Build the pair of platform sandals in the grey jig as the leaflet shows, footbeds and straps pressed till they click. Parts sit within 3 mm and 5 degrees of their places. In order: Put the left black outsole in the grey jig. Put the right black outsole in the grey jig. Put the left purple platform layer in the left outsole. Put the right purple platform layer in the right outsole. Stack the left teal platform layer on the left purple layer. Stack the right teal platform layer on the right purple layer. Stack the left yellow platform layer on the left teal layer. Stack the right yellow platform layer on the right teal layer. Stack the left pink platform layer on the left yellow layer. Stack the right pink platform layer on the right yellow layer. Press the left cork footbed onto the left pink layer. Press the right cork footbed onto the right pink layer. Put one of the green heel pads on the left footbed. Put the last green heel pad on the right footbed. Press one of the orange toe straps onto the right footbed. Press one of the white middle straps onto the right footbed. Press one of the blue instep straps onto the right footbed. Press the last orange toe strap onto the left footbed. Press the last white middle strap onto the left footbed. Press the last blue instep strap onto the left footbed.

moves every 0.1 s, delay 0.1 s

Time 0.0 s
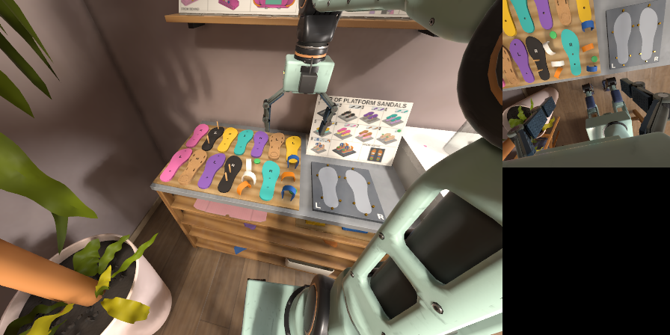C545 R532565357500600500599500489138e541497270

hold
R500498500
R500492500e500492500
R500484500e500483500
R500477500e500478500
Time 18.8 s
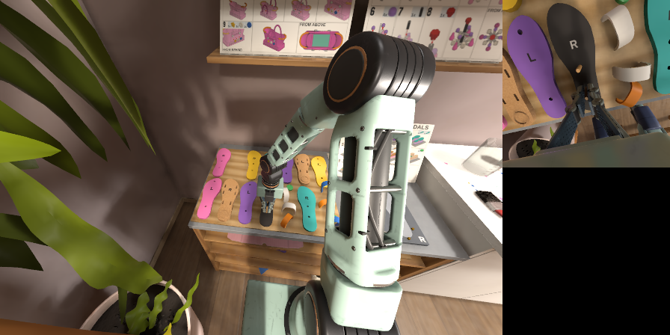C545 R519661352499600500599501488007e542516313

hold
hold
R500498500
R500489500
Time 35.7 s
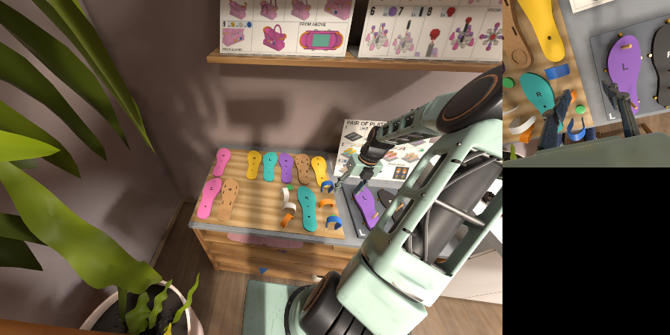C545 R605647370499600501599501489073e583522304

R459493535
R459497534
R458500534
R459502534
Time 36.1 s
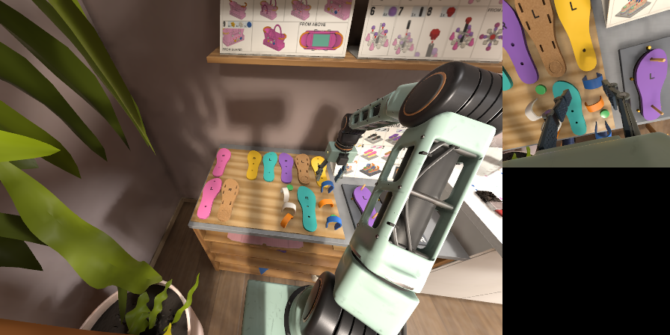C545 R587644385499600501599501489073e575524312

R460505534
R460508533
R459511533e486521524
R459512534
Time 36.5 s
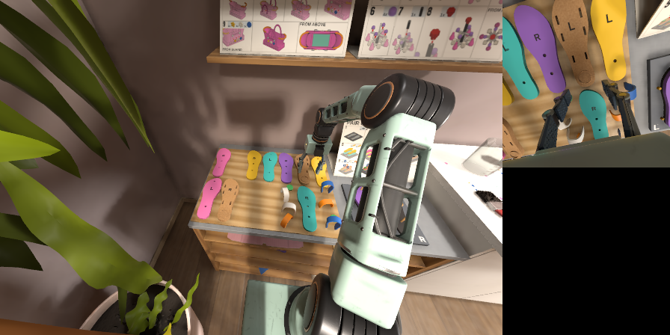C545 R569647399499600500599501489073e567530322

R461512532
R463511530
R473509522
R483506515
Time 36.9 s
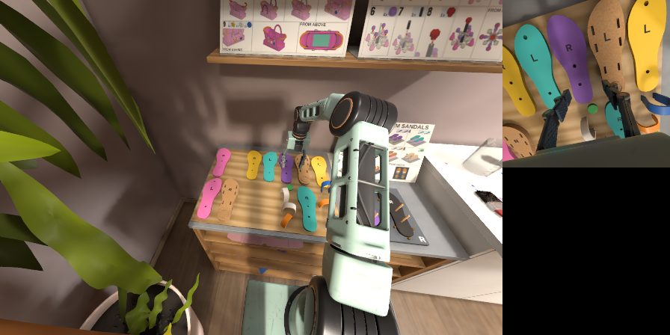C545 R553652412499600500599501489073e559541333

R492502507
R497501502
hold
hold
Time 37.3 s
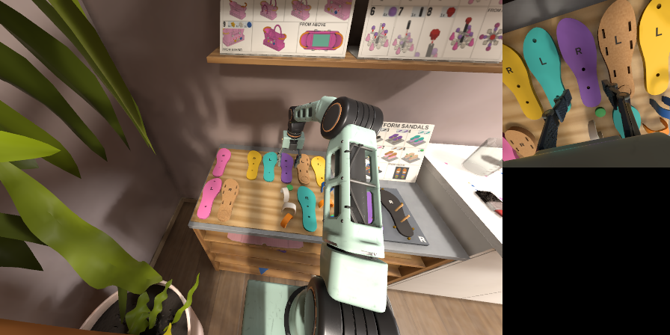C545 R549653415499600501599501489073e556545336

hold
R501508499
R502518498
R502525498499501500500
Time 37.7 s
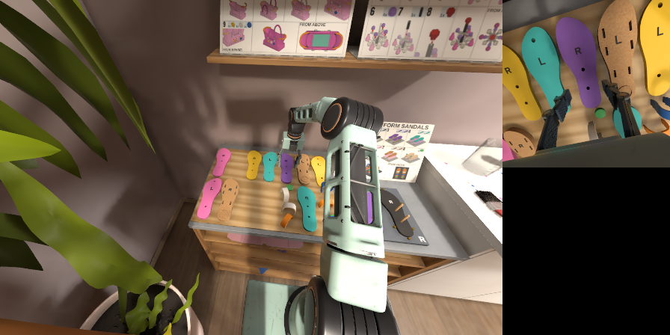C545 R550655415499600501599501489073e556545336

R501525499
R500520500
R500515500
R500507500
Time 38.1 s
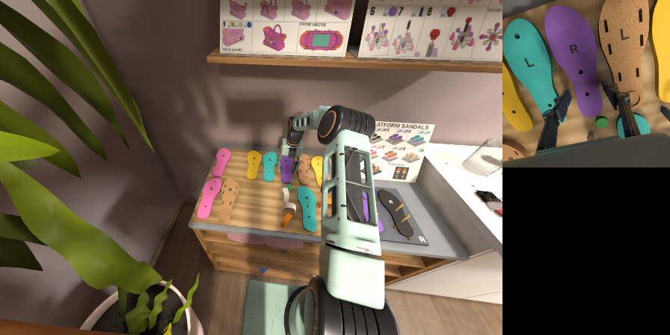C545 R550665414499600500599501488073e556551338

hold
R500500500
R500500500500500500460
R500500500500500500460
R500500500500500500460
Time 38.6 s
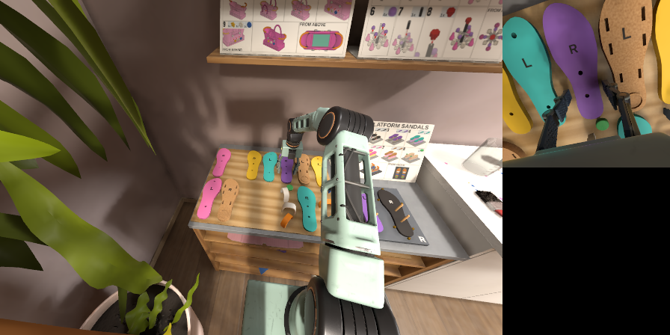C545 R550666414499600500599501488073e556552339

R500500500500500500460
R500500500500500500460
R500500500500500500490
R500500500500500500490
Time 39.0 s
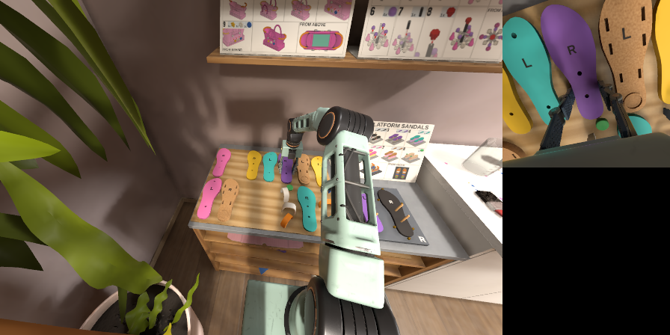C545 R550666414499600500599501488055e556552339

R500500500500500500490
R500499500
R500489499
R502478498
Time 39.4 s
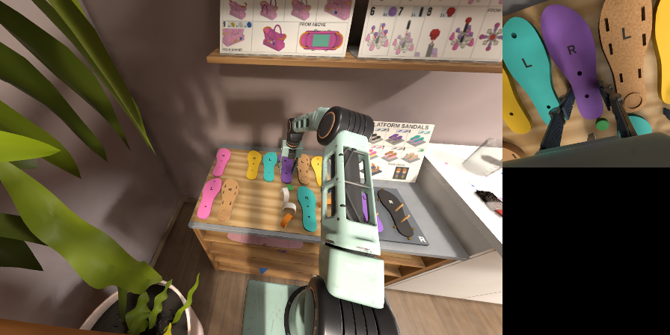C545 R550666414499600500599501488055e556552339

R512471493
R523470486
R535473479
R542478473
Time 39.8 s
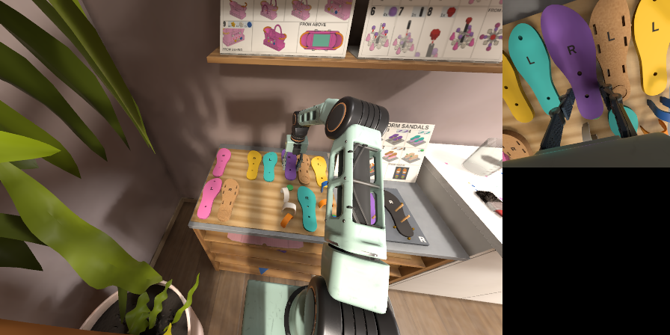C545 R555655411499600500599501488055e559543334

R545481471
R547481471
R546484471
R547488470
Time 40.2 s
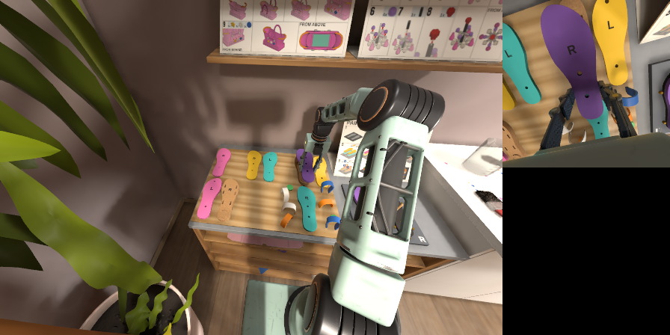C545 R574646400499600501599501488055e568532323

R547493470e523490478
R548498470
R549500470
R549501470
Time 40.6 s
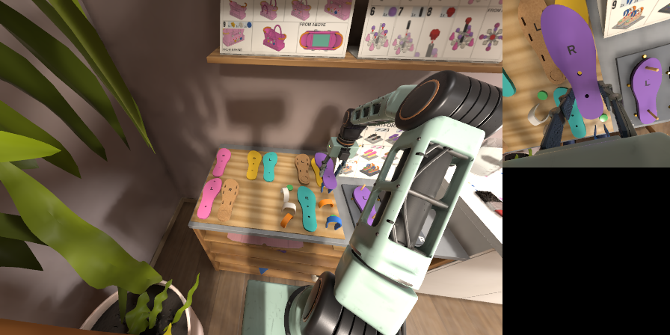C545 R595642387499600500599501488055e578527314

R548501470
R548501470
R549501469
R549501469
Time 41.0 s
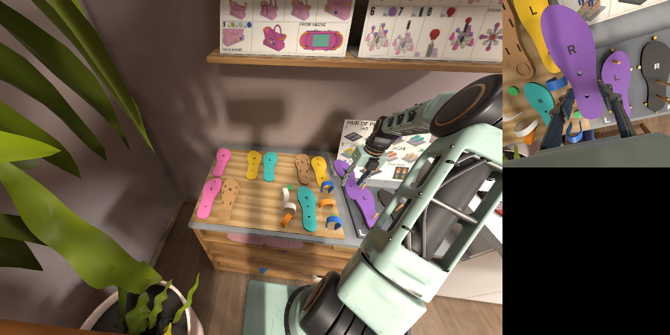C545 R616643374499600500599501488055e587526306

R549502469
R548502470
R548502469
R548502469
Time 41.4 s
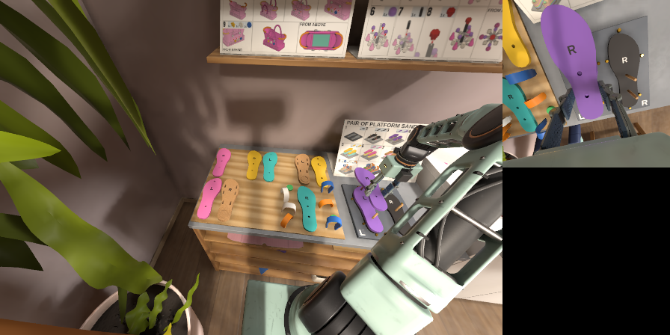C545 R637644361499600500599501488055e595528299

R547503470e523514483
R544504473e522515484
R534505478e517513490
R522506486e510509496
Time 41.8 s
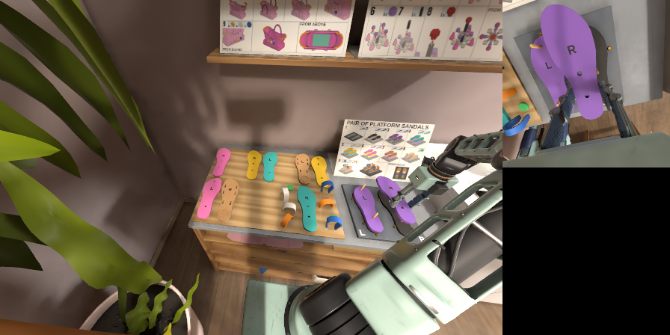C545 R658645348499600500599501488055e605534292

R510504494
hold
hold
hold
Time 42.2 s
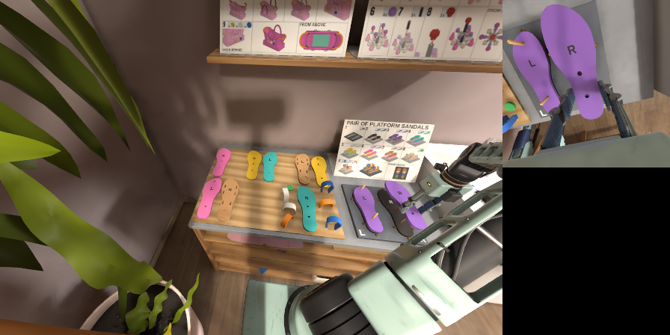C545 R664647344499600501599501488055e607537290

R500505501500501500500
R501509501500502500500
R500510501
R500507501
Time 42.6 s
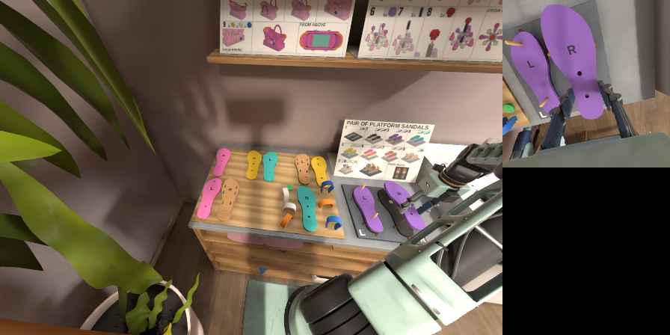C545 R664649344499600500599501487055e608538291

R500504501
R500502500
hold
hold
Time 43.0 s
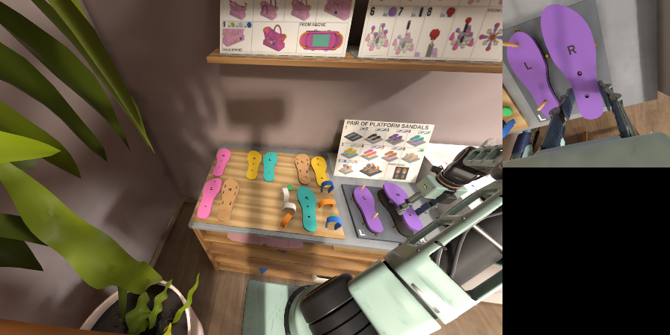C545 R664651345499600500599501486055e608539291

R500507500
R500514500
R499521500
R499522501
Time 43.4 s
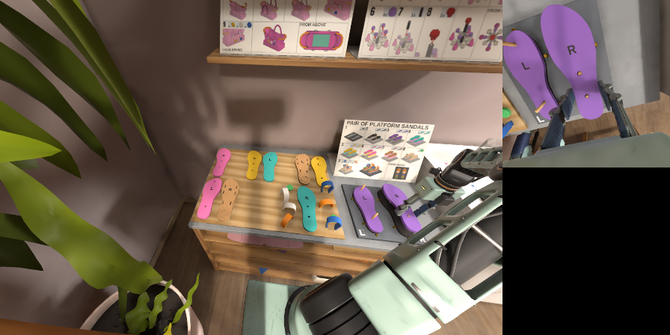C545 R664654345499600500599501486055e609540292

R499519500
R499513500500500501518
R500506500
hold
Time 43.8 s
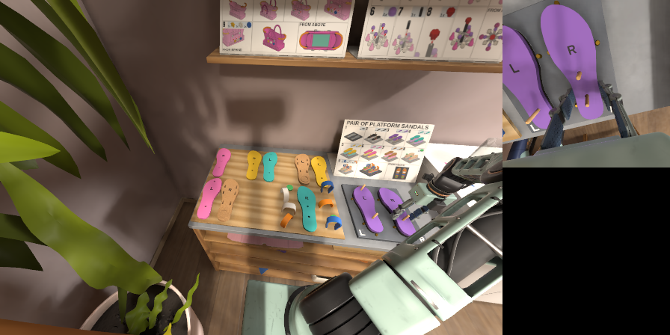C545 R663662345499600501599501486055e611544293

hold
R500498500
R498490501
R495479503
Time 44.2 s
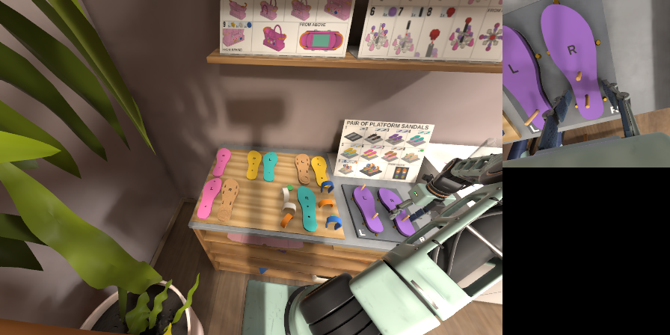C545 R664662345499600501599501486073e611544293

R487468508
R476464513
R464473519
R457486523
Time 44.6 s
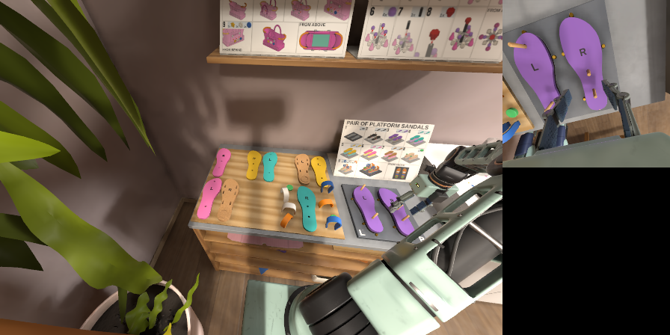C545 R658650348499600501599501486073e605536293

R453495525500499500500
R451498526
R452498526
R451498527
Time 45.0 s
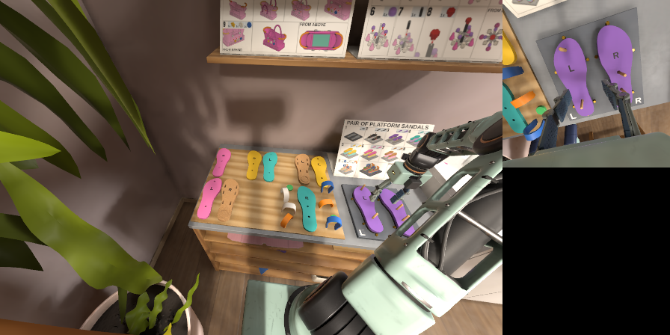C545 R638646358500600501599500487073e596528298

R451499526e482494512
R451499526e483495512
R452499526
R452499526
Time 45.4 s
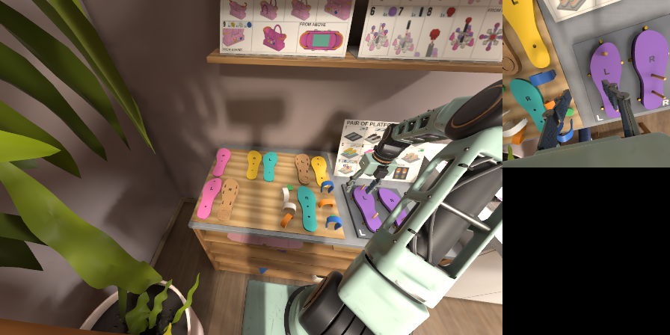C545 R616645369500600501599500487073e587525304

R451499526
R451499526
R451500526
R452500526500499500500
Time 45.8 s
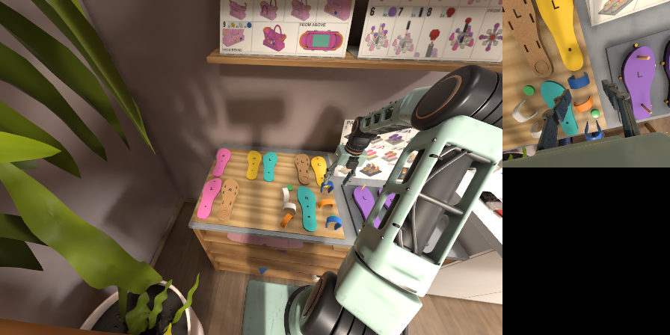C545 R595645380500600500599501487073e578524311

R452502526
R452504525
R451507526
R452508526
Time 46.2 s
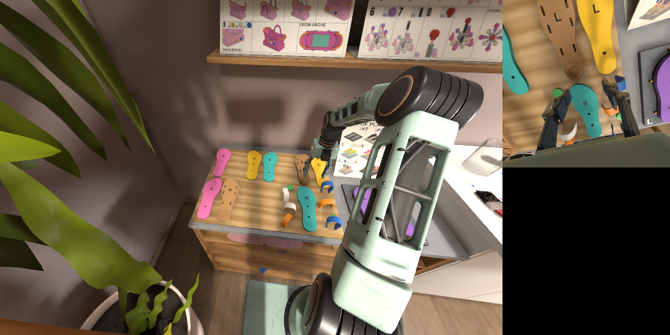C545 R574646391500600500599500488073e568527319

R451509526
R452509525
R452509525e480519519
R452509526501499500500
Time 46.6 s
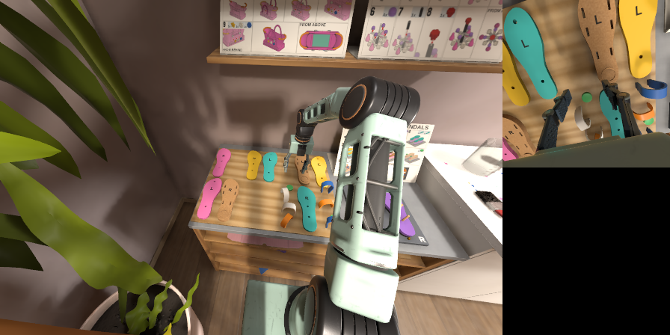C545 R553650402500600500599500488073e558533328

R453509525
R457508523
R466506518
R478504511
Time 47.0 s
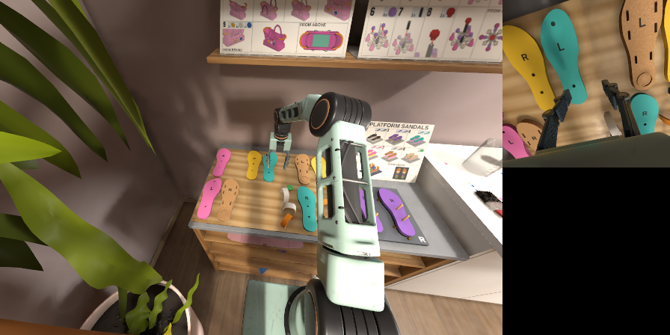C545 R533653413500600500599500488073e547543336

R489502506
hold
hold
hold
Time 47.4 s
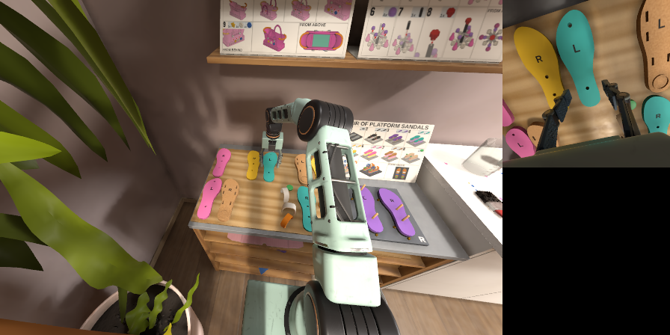C545 R527655416500600500599500488073e543547338

hold
R499508501
R498516503
R498520503
